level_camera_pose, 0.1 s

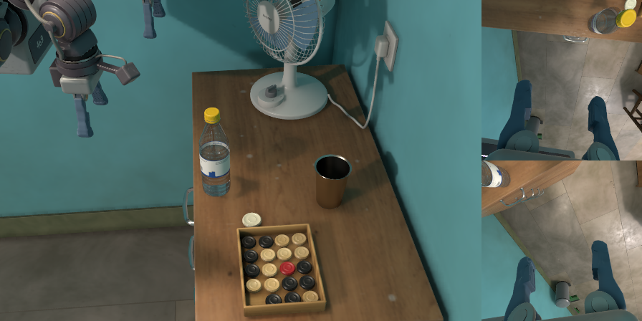R -252 555 735, 0 100 0, -10 0 -100, 72. L -181 540 1017, 0 100 0, -10 0 -100, 72. Base. Camera 896, -1 67 74, 100 2 0
R437639434500600500490500400072 L455635504500600500490500400072 B500500500

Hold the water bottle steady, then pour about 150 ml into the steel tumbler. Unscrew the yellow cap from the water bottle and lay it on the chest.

B546465458
